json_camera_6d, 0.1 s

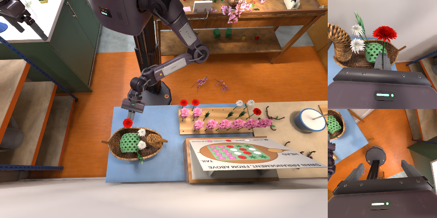R -522 -302 592, 1 38 93, -92 -36 16, 110. L -183 73 796, -27 94 21, -96 -26 -9, 2. Base. Camera 960, -2 -38 -92
{"right": {"position": [-0.522, -0.302, 0.592], "rotation": [-0.390, 0.854, -0.345, -0.921, -0.357, 0.158], "gripper": 0.110}, "left": {"position": [-0.183, 0.073, 0.796], "rotation": [0.032, 0.222, -0.974, -0.963, -0.255, -0.090], "gripper": 0.002}, "base": [0.000, 0.000, 0.000]}

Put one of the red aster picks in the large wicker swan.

{"right": {"position": [-0.522, -0.302, 0.592], "rotation": [-0.390, 0.854, -0.345, -0.921, -0.357, 0.158], "gripper": 0.110}, "left": {"position": [-0.202, 0.106, 0.780], "rotation": [-0.041, 0.294, -0.955, -0.988, -0.155, -0.005], "gripper": 0.001}, "base": [0.000, 0.000, 0.000]}
